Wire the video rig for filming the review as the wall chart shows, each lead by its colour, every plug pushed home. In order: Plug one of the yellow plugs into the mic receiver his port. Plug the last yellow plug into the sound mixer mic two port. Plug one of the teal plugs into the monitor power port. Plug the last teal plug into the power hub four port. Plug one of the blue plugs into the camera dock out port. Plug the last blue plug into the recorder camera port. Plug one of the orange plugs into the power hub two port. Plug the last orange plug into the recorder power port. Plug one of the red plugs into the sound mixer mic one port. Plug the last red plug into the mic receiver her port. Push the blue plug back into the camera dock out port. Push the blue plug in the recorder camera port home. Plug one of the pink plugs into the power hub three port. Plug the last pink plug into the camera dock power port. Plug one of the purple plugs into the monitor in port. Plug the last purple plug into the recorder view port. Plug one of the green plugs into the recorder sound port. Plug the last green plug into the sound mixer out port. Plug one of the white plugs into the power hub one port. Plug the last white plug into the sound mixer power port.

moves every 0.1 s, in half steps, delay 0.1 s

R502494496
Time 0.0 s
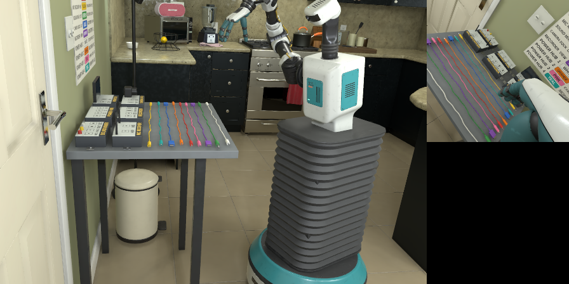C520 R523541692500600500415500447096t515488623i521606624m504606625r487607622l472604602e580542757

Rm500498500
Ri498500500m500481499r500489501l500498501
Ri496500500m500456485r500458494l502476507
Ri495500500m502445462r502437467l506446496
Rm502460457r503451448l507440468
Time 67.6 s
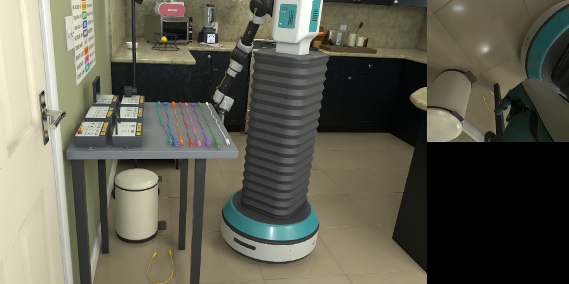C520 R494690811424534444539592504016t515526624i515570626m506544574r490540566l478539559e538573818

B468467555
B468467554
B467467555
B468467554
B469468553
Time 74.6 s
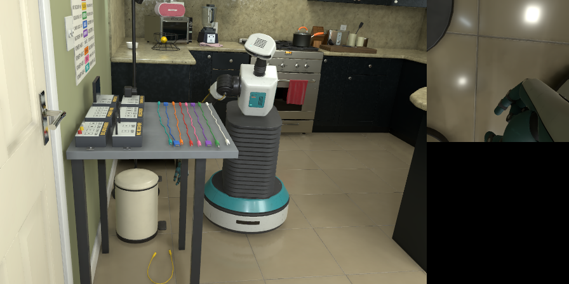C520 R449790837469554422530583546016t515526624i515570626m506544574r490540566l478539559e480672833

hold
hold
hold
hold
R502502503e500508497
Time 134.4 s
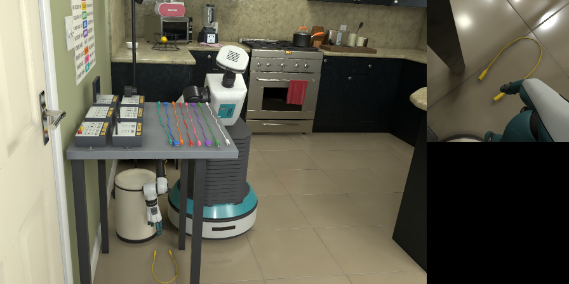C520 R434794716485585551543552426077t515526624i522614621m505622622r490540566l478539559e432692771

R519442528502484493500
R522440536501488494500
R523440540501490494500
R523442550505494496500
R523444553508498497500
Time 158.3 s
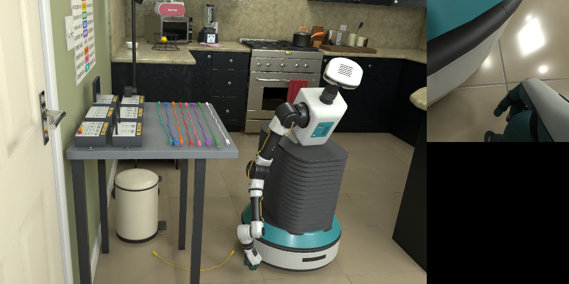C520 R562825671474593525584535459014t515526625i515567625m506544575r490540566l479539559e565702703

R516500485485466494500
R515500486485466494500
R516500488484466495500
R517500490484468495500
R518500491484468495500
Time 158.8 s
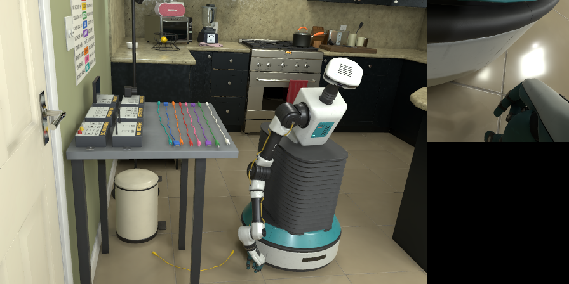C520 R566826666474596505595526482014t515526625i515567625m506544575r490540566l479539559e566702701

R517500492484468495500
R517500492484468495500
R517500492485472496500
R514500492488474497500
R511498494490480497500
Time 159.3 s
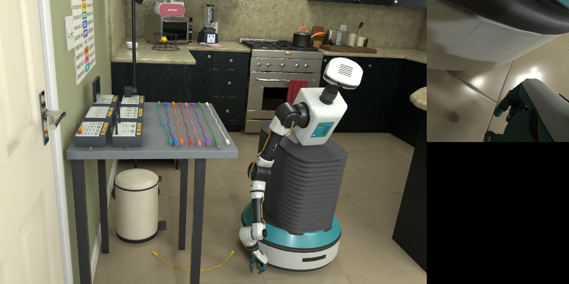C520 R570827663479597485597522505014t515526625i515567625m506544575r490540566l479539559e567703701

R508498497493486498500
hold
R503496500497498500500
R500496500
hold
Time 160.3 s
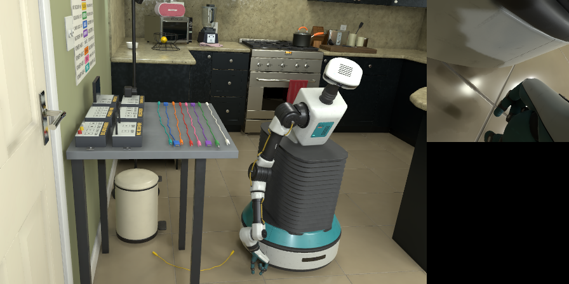C520 R571827663482596478597521513014t515526625i515567625m506544575r490540566l479539559e567703701

B497503448
B496503438
B496504430
B496504424
B495505422
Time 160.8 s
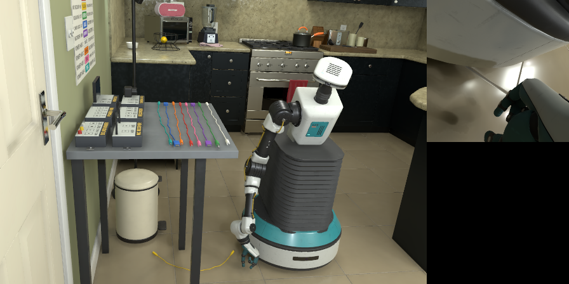C520 R559827677478596481598521494014t515526625i515567625m506544575r490540566l479539559e562703715

B495505421
B495504424
R500496500 B496504427
B496504435
B497503445
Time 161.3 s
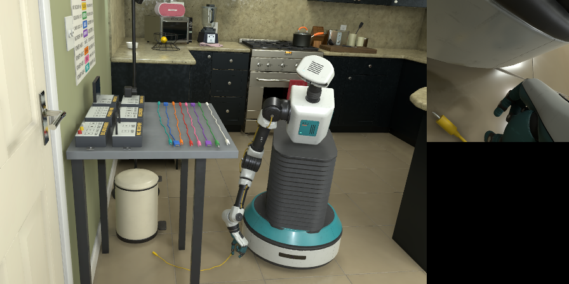C520 R546827700474596488592521467014t515526625i515567625m506544575r490540566l479539559e559703736

B497502456
B498502467
B499501482
hold
hold
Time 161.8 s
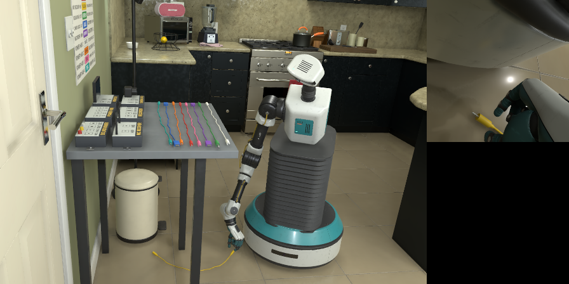C520 R542827713473596492586521454014t515526625i515567625m506544575r490540566l479539559e561703747

hold
hold
R502504499t500505499i500497499
R502512496t501514497i502489497m500500498r500501498l500500499
R502518493t500506499i501496499m500500499r500501500l500500501
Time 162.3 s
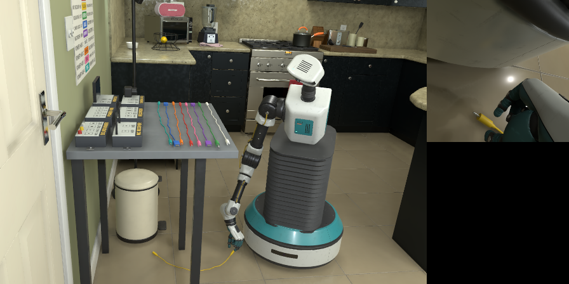C520 R542828713473596492586521454010t515529624i515565625m506544575r490540566l479539559e560703746

R501518494t501513496i502489497m500500497r500500498l500500499
R500516497t499499500i499502501m500500501r500500501l500500501
R500512500t500507498i500494498m500500499r500500498l500500498
R500510500t499490503i498508503m500500502r500500501l500500501
R500506500r500500501
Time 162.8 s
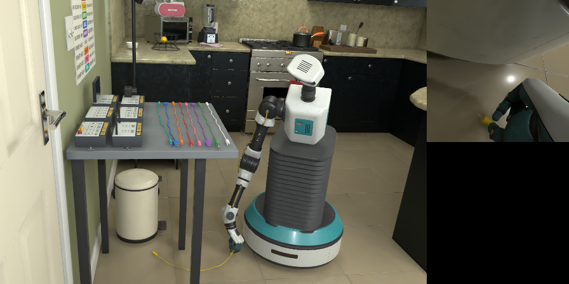C520 R542833712473596492586521454000t515539622i516557623m506544573r490540564l479539558e556705732

Rt500489502
Rt500495501i499507502
Rt500499500i499508502
Ri499509502
Ri498510502
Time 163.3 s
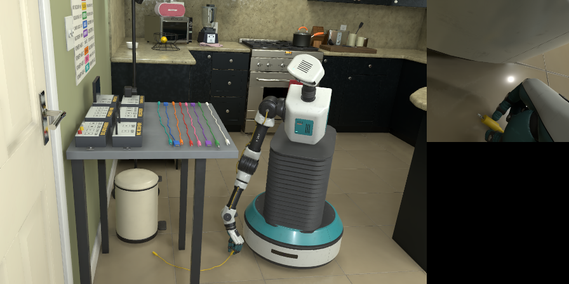C520 R542833712473596492586520454007t515529624i516558624m506543574r490540566l479539560e555705728

Ri498511502
Rt500505500i499503502
R501498502498498504500i500501502
R500500503498496507500t500505500i500500501
R496500505499496508500t500505500i500499501
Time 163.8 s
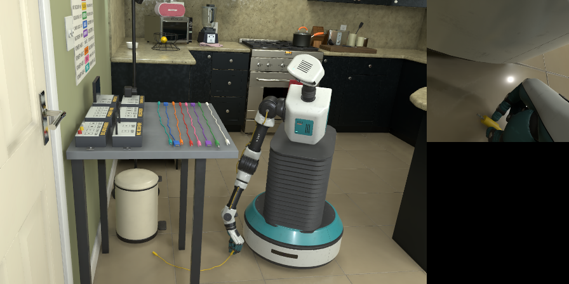C520 R543833712472596490587520454002t515533624i516557624m506544574r490540566l479539560e555705728

R495502506499496508500t500499500i500501501
Rt500505498i500499500m500500499
Rt501510496i501496498m500500497r500500497l500500498
Rt501515495i501493497l501500497
Rt501509498i501496499m500500497r500500497
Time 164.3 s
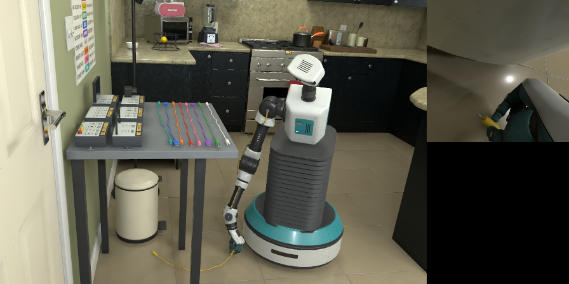C520 R543834711470595488587522456000t515535624i516556623m507544572r490540564l479539558e556705729

Rt501506499i500498500m500500497r500500497l501501497
Rm500500497
Rm500500497r500501498
hold
hold
R492498506
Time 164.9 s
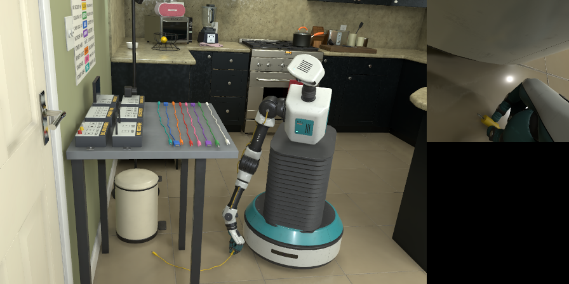C520 R543834712470595488587522456000t515535624i516556623m507544568r490541560l479540555e556705729

R492494506
R492490506
R494484505
R498476501i501495499
R503472500
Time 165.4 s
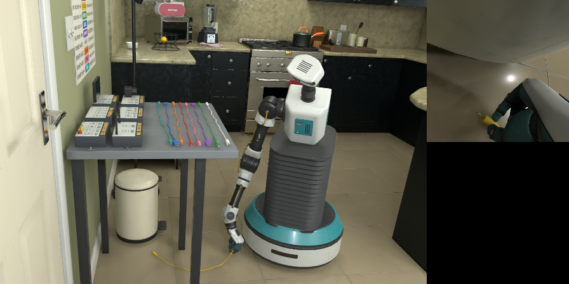C520 R542832712469595489587523456000t515538623i516556624m507544568r490541560l479540555e558705736

R503468500t500503499i500497499l500500499
R502464499t500504499i500496499m500500499r500501499
R501462502t499500502i499501502m500500507r500499506l500499505
R500466500
R500478503t500502501i500499501
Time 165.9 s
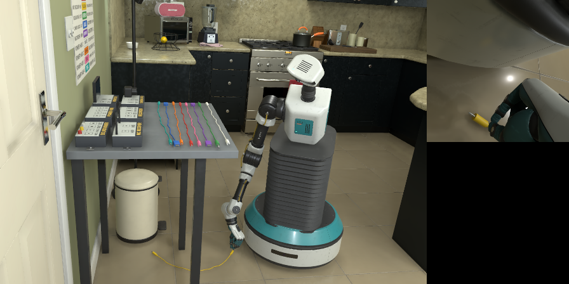C520 R542825712469594489587523456000t515541623i516554624m507544569r491541561l479540555e563702750

hold
Rt501507498i501492498m500500499r500500499l500500499
Rt501512496i502488496m500500497r500500497l500500497
Ri502488496l501500497
Rt501509497i501492497m500500498
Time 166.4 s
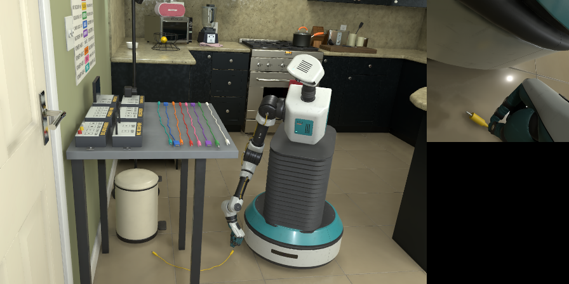C520 R542823712469594489587524456000t515542624i516552626m507544573r490540565l479539558e563701753

Rt501498500i500506501
Rt500479503i498527503m500500501
Rt498458502i498542501m500500502r500500502l500500501
Rt500454499i499543497m500500503l500500502
Rt501467496
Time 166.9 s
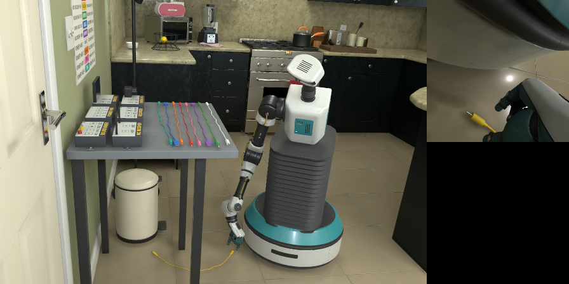C520 R542823712469594489587524456037t514513628i514586628m507544573r491540564l479539557e563701753

R500496500t501482496i501513496r499500501l500500502
Rt500493498
Rt500497499r500500501
Rt500510501i500491501
Rt500511501i500488500
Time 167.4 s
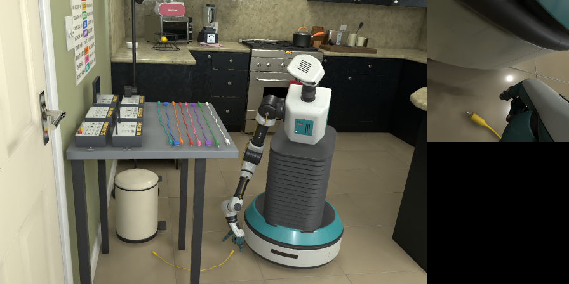C520 R542823712469594489587524456069t515488623i515601625m507544574r490540566l479539559e563701753

Rt500513500
Rt500511494
Rt500512488i500493487
Rt501512484i501489482
Rt501510488i501490485
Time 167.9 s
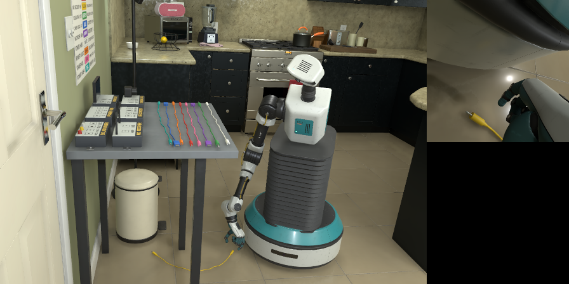C520 R542823712469594489587524456038t515511616i515583619m507544574r490540566l479539559e563701753

Rt501512493i501491493
Rt501509498i501490499
Rt501505499
Rt501506500i501495500
Rt500498500i500499500
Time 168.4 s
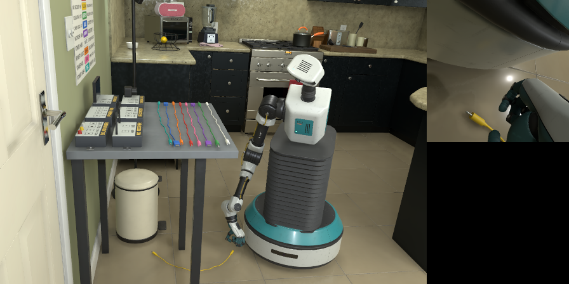C520 R542823712469594489587524456017t517524607i517568608m507544574r490540566l479539559e563701753

Rt499500499i500496499m500500499r500500499l500500499
Rt500501500i500498500m499500500r499500500l500500501
Rt500503500l500500501
Rt500501500i500499500l500500501
Rt501504498i501495498m500500498r500501498l500500498
Rt500500499i500499500m501500500r501500500l500500499
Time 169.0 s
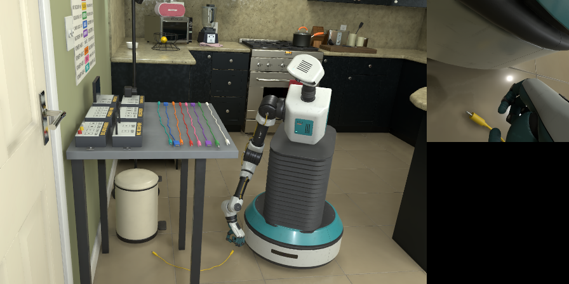C520 R542823712469594489587524456013t517527606i518566608m506544574r489540566l479539560e563701753

Rt500501501i499501501m500500501
Rt500500501i499503501r500500501l501500501
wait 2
Rt498504504
hold
Rt498504504
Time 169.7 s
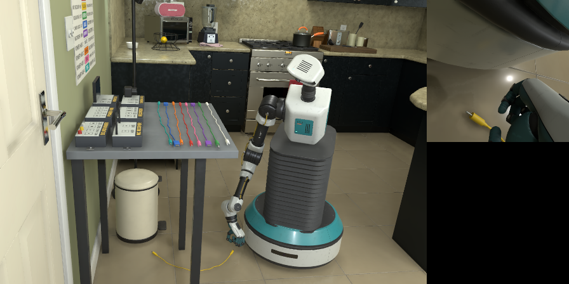C520 R542823712469594489587524456011t517529607i517566608m506544574r490540566l479539560e563701753

Rt500505503
Rt500506502
Rt500507502
Rt500507501
Rt500507501
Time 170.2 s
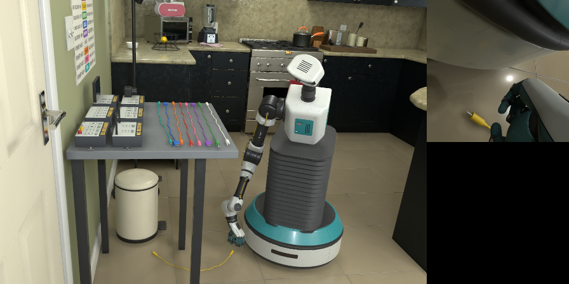C520 R542823712469594489587524456001t515539613i517566608m506544574r490540566l479539560e563701753

Rt500505502
Rt499502502
Rt499500502
Rt498499502
Rt499499502
Rt499499502
Rt499499502
Rt499499502
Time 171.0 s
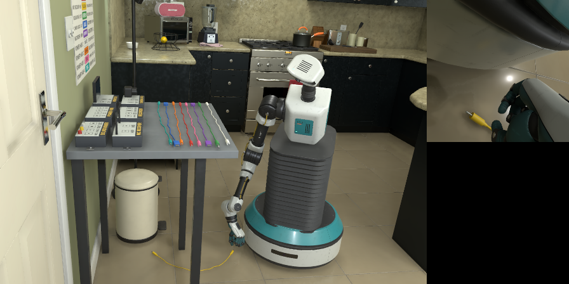C520 R542823712469594489587524456000t513542619i517566608m506544574r490540566l479539560e563701753

Rt499499502
Rt499499501
R497500510501498502500t499499501
R491508524503496508500t499499501
R483514543506494515500
R477518560510492520500t499499501
R476518568511490522500
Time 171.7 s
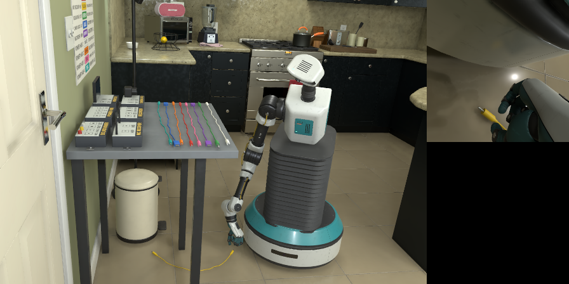C520 R539825720462592492586532461000t511540621i517566608m506544574r490540566l479539560e564701753

R476516568511488522500t500499501
R479512561509488518500
R483508548506490515500t500499500
R487504532506492511500t500499500
R495500516
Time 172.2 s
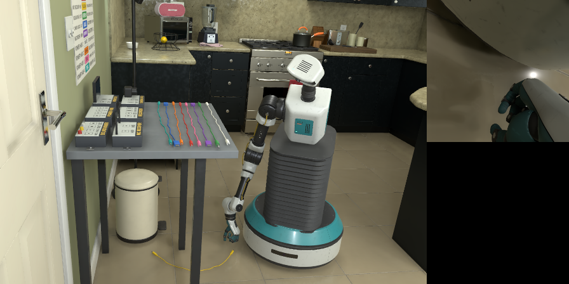C520 R533829733450587494584546470001t511539622i517566608m506544574r490540566l479539560e564701754

hold
hold
hold
hold
B505503495
B514509485
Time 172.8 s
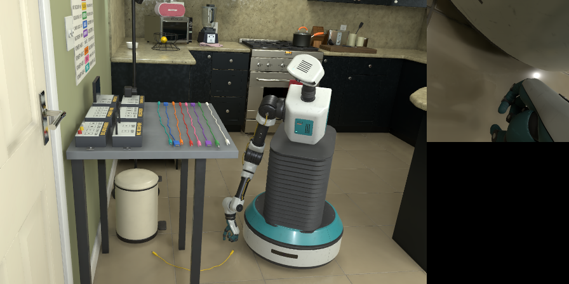C520 R533829734449586494583547472002t511538622i517566608m506544574r490540566l479539560e564701754

B526515472
B536521461
B543525454
B549528448
B551528445
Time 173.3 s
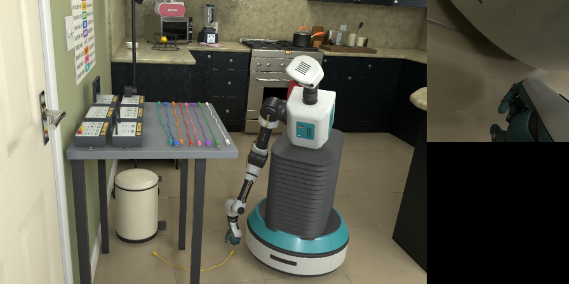C520 R536829727449586501579547462002t511538622i517566608m506544574r490540566l479539560e569701745

B552529444
B548527448
B543524454
B535520463
B524514474
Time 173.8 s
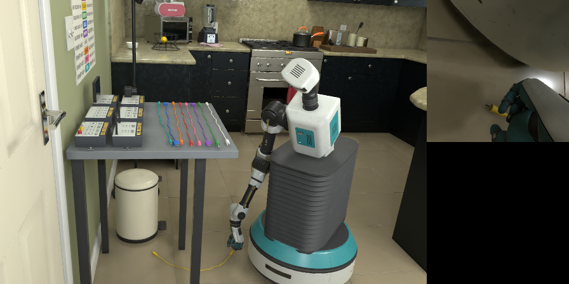C520 R539829717450586510571547448002t511538622i517566608m506544574r490540566l479539560e575701727

B512507486
hold
hold
hold
hold
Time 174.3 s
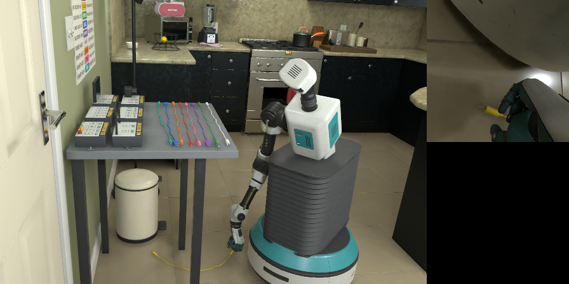C520 R539829715450586512569547445002t511538622i517566608m506544574r490540566l479539560e575701723

hold
R502504499
R502510496
R504516495
R504518495
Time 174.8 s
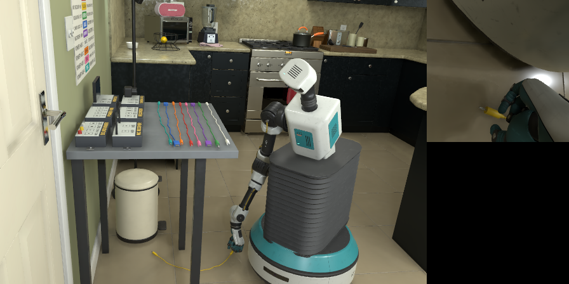C520 R539831714450586512569547445002t511538622i517566608m506544574r490540566l479539560e574702721

R503518498
R500514497
R499508498
R499504498
hold
